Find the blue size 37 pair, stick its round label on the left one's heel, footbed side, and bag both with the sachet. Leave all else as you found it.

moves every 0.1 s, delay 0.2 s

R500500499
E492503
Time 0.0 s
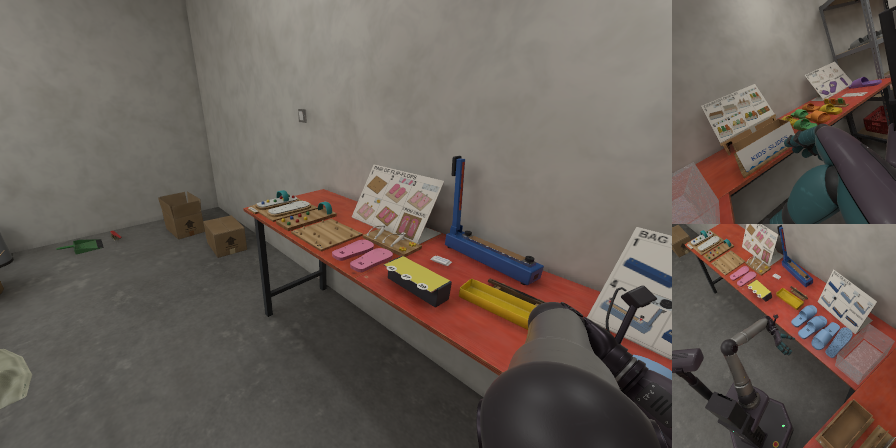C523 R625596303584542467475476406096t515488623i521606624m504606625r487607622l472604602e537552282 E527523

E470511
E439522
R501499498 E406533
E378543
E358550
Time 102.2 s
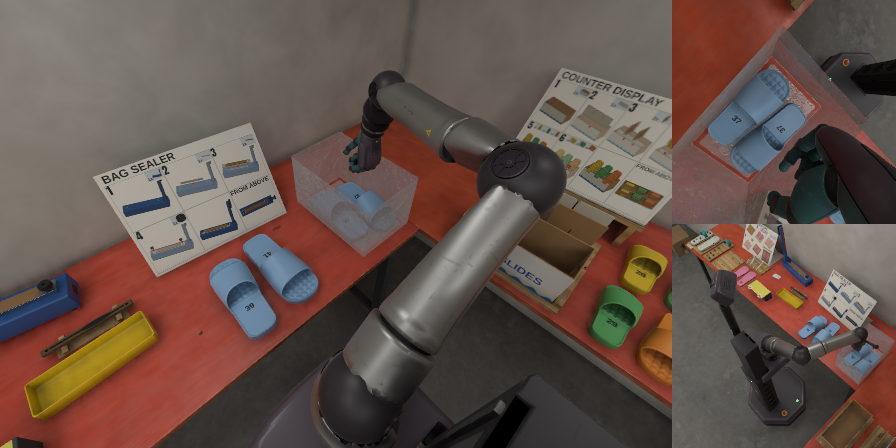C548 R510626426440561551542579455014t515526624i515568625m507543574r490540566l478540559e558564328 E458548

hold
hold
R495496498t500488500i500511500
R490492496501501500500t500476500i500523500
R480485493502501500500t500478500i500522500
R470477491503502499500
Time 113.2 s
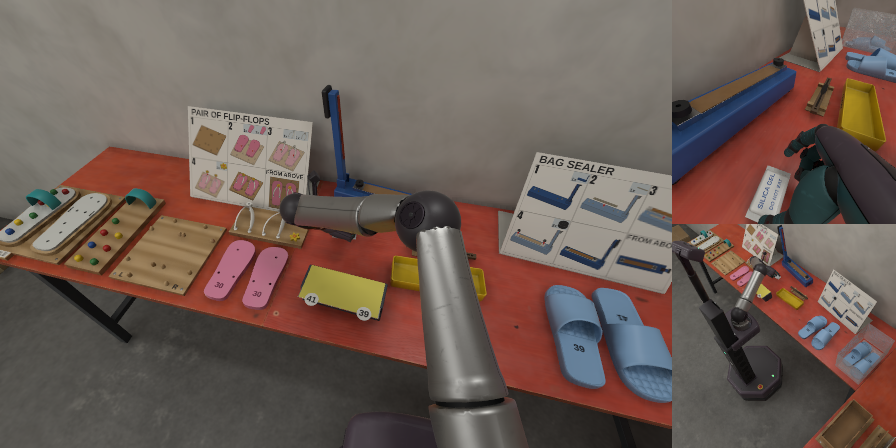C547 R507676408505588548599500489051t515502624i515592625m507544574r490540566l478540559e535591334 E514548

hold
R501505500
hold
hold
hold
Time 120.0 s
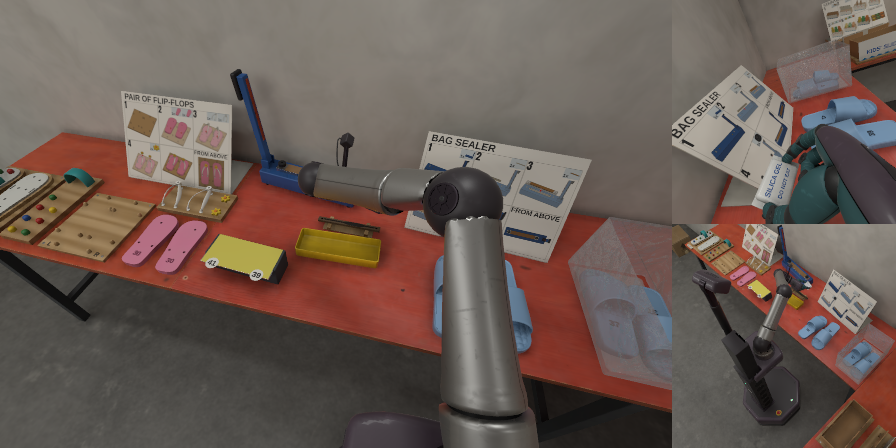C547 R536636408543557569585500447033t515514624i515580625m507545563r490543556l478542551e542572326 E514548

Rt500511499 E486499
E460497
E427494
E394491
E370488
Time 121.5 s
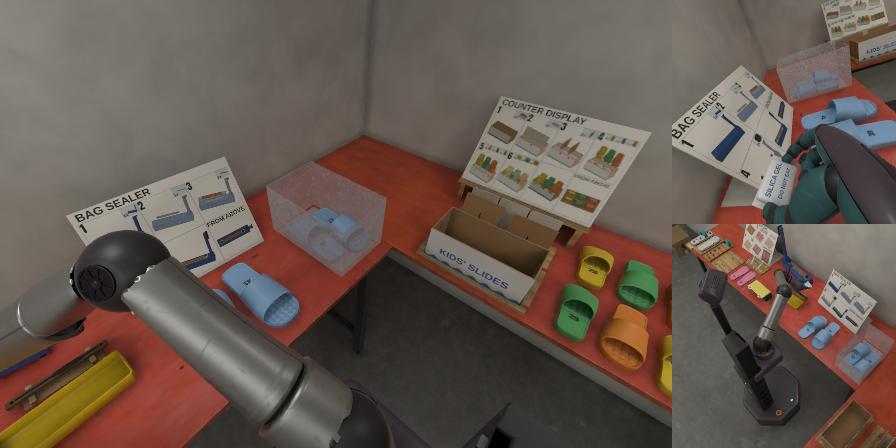C542 R361637344458557571586500551033t515514624i515580625m507545563r490543556l478542551e436573312 E451542

hold
R502499501
R505498504498499499500
R511496508496497497500
R522492517491494494500
R532489526487492491500
R545484537483489488500
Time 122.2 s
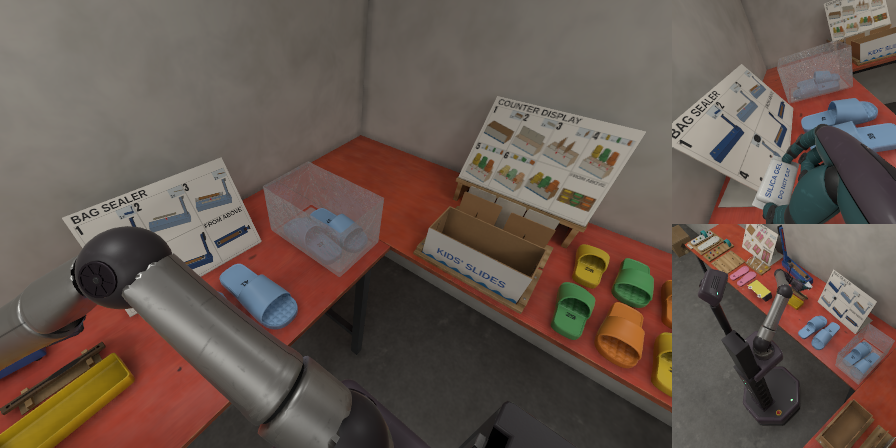C542 R363637346458562567584499554033t515514624i515580625m507545563r490543556l478542551e439570314 E451542

R554483544480486486500
R561481548479484485500
R564481549480484486500
R566482548481484487500
R567482547483483489500
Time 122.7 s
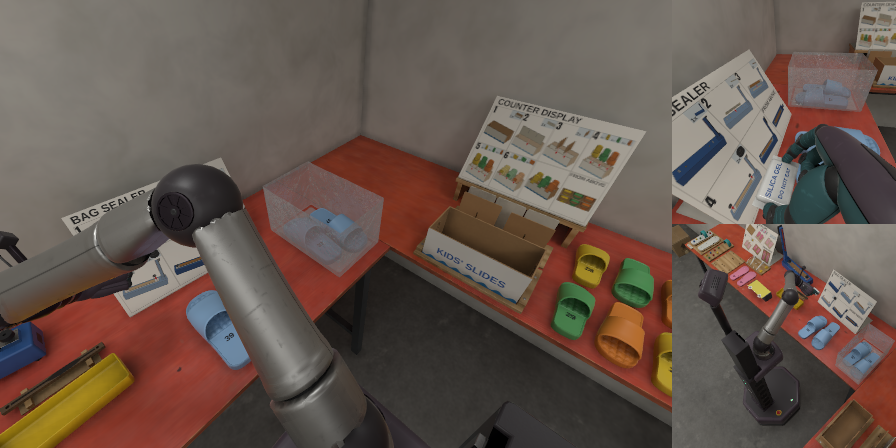C542 R384631362462584539572501569033t515514624i515580625m507545563r490543556l478542551e466554325 E451542

R567483547484483490500e571480503
R568484546486483491500e566485500
R568485546487483492500e561490499
R569486545488483493500
R569487544489483494500
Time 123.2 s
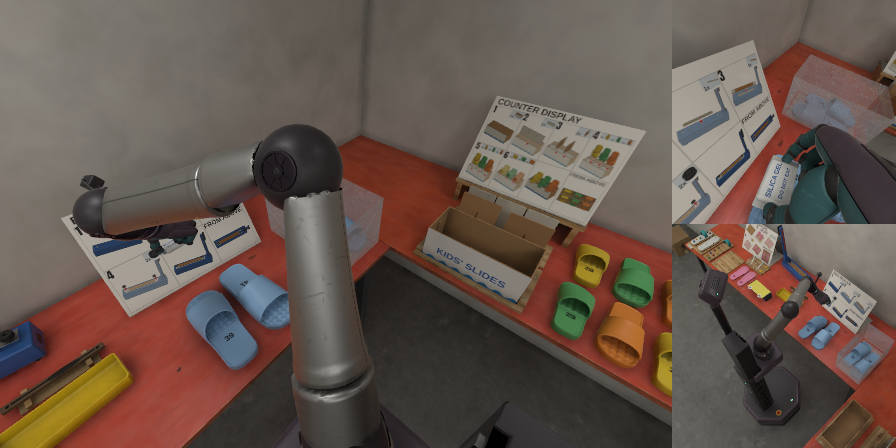C542 R412625381469595510555509583033t515514624i515580625m507545563r490543556l478542551e495546327 E451542

R569488544491483494500
R569489543492483495500
R570491543494482495500
R570492542495482496500
R570493541496482496500
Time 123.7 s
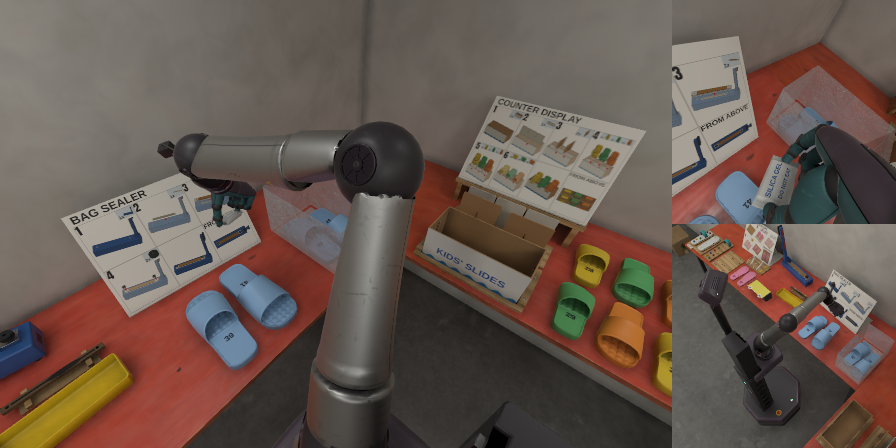C542 R440621399477597490534518592033t515514624i515580625m507545563r490543556l478542551e516546326 E451542

R570494541497482496500
R571496540498481496500
R570498539500480496500
R568500537501481496500
R561501533502483496500
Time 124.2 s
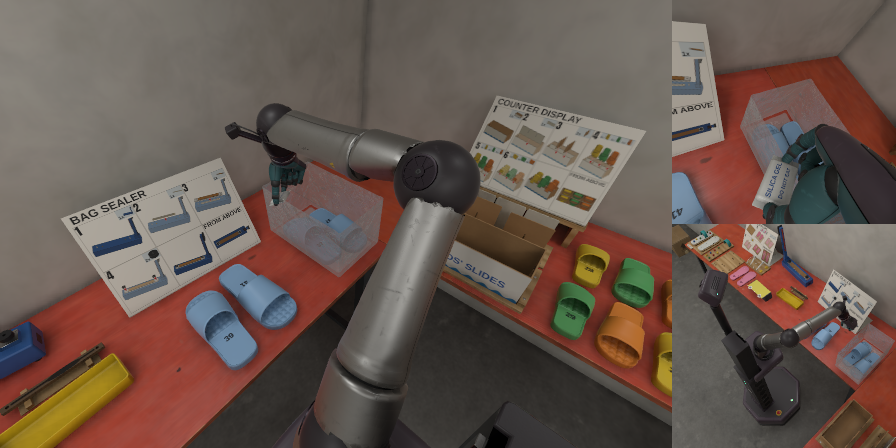C542 R470619416486597481509521597033t515514624i515580625m507545563r490543556l478542551e533555330 E451542

R551501528502485497500
R537501520502489498500
R525501512502492498500
R513500505
hold
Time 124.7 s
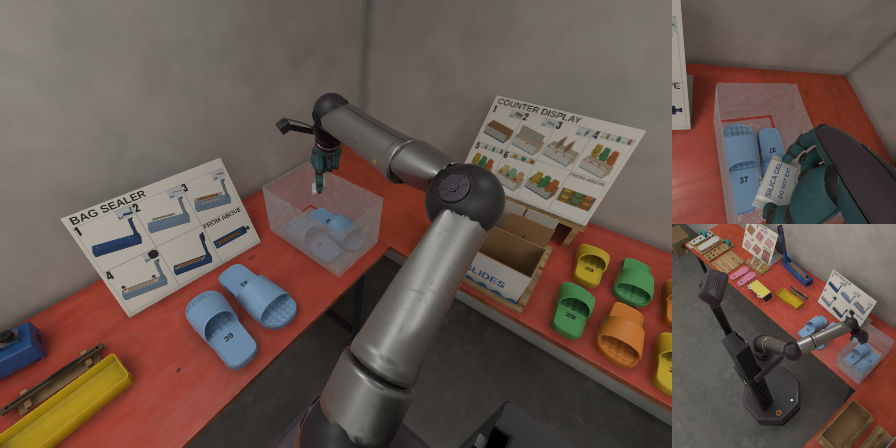C542 R490619427494598481490519598033t515514624i515580625m507545563r490543556l478542551e543564333 E451542

R502499500
hold
hold
hold
hold
hold
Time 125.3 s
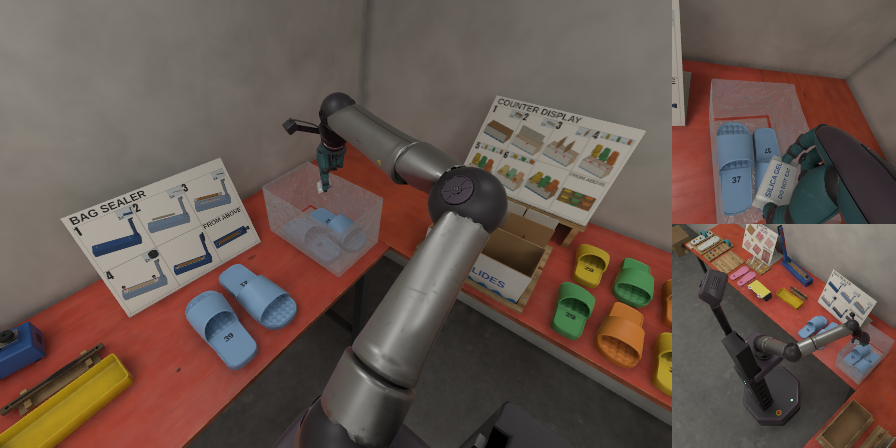C542 R491620428495598481489518598033t515514624i515580625m507545563r490543556l478542551e544564333 E451542

R498499497
hold
R498499497
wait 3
R500504498
R500510498
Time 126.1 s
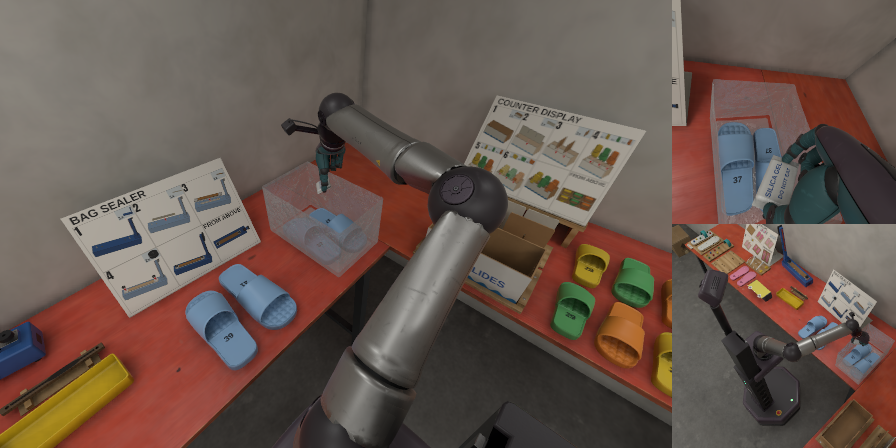C542 R491620427495598481489518598033t515514624i515580625m507545563r490543556l478542551e543564333 E451542

R500522498
R500533499
R500544499
R500552499
R500557498500500501500e505516510
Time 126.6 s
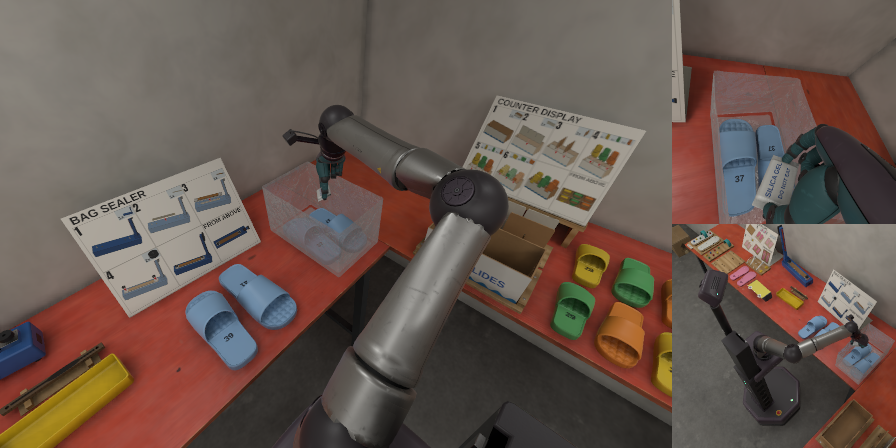C542 R491630427495598481489518598033t515514624i515580625m507545563r490543556l478542551e545567335 E451542

R499558498e504517511
R499559498e503518512
R500558498500499500500e502520514
R501555499
R500551499
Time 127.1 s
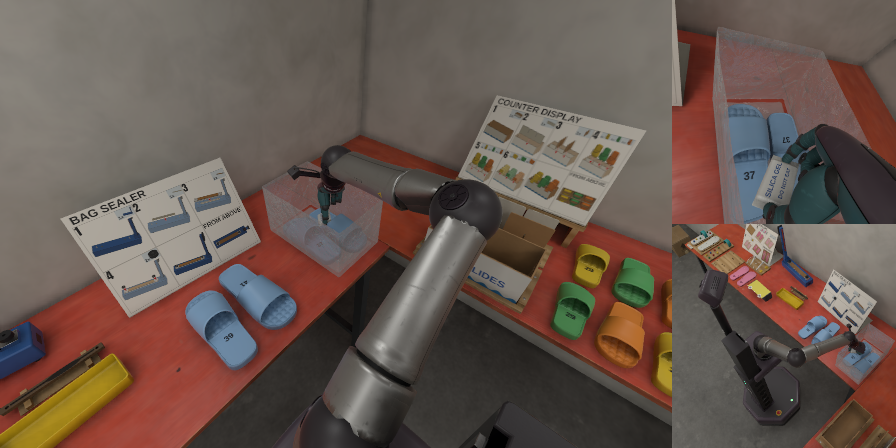C542 R491654427495598481488518598033t515514624i515580625m507545563r490543556l478542551e547574339 E451542

R499543499
R499535498
R500525498
R500518498
R500510499
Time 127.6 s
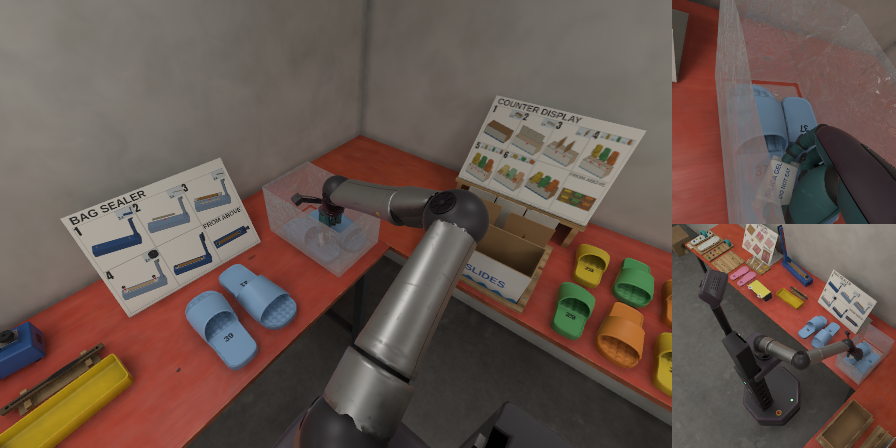C542 R491672427495598481488519597033t515514624i515580625m507545563r490543556l478542551e547582344 E451542

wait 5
Rt501508499i501492499
Rt500503500i500497500
Rt500499500i500501500
Rt500497500i500503500
Rt500495500i500505500
Rt500489500i500510500m500499505r500498504l500499504
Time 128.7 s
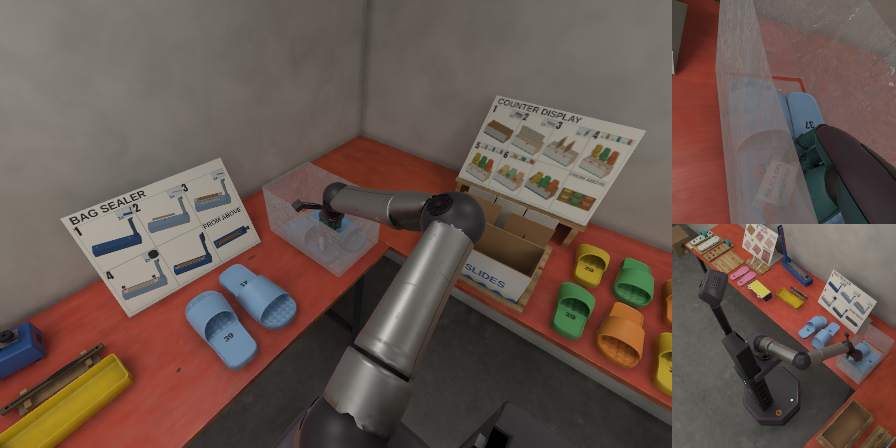C542 R491675427495598481488518598036t514513624i515581625m507545563r490543556l478542551e547583345 E451542

Rt500492500i500508500m500498507r500499504l500499503
Ri500504500m500498507r500498507l501498505
Rm500500506l500499503
Rr500500503l500500503
Rm499501503r500500502l500500503
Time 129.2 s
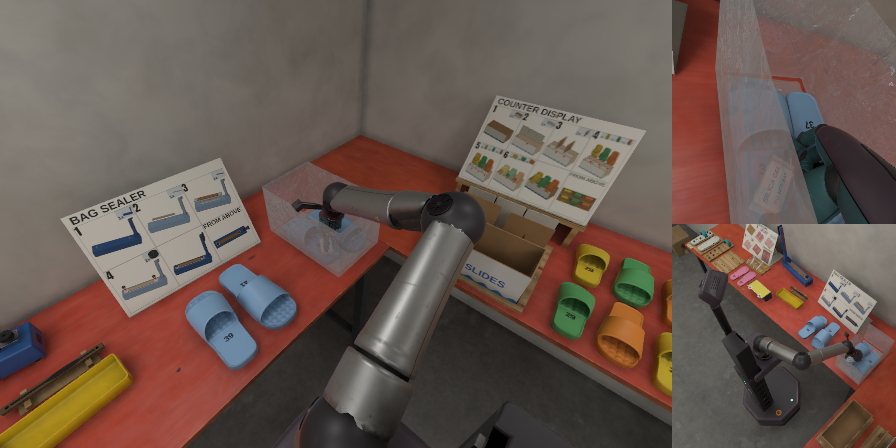C542 R491675427495598481488518598049t515503624i515591625m507542570r490541562l479540555e547583345 E451542

Rr500500502l500500502
Rm500500501
R500495499r500500501l501500501
R500488499
R500476499
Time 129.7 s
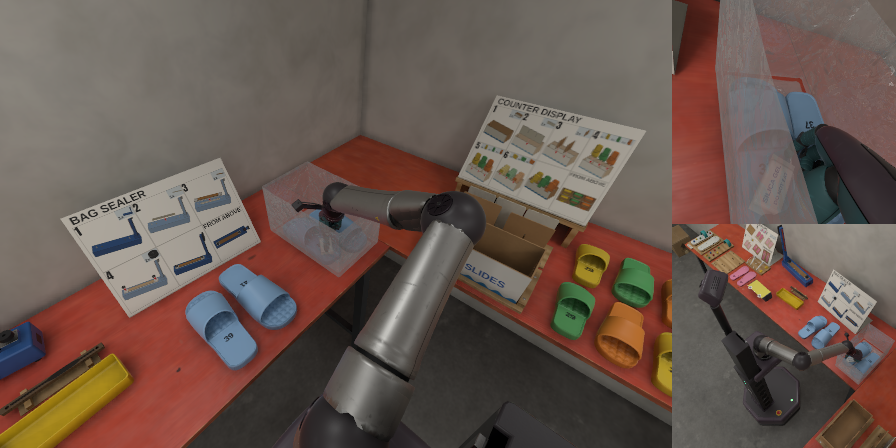C542 R491675427495598481488518598049t514503624i515591625m506543574r490540565l478539559e547583345 E451542

R500465499
R500453499
R501444499
R501434499
R500428499
